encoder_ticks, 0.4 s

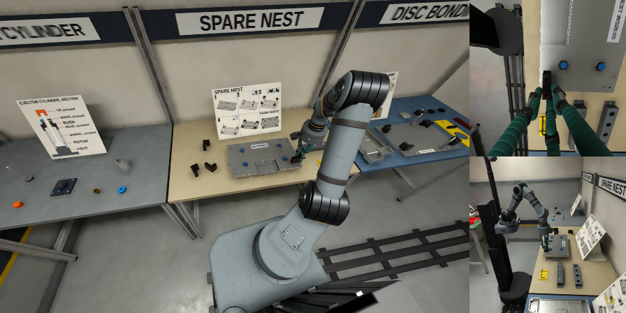R joints 65 -33 30 110 -12 46 8, 427 -327 115, 1 0 -100, 79 61 1, 24. Torso joints 818. Base. Head -17 52. Camera 13 147 785, 59 -18 -78, -29 -96 0
2785,1674,2388,3300,1915,2574,2139,24,818,0,0,2048,1858,2635

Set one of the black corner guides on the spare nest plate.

2786,1673,2390,3305,1919,2566,2138,0,818,0,0,2048,1858,2635
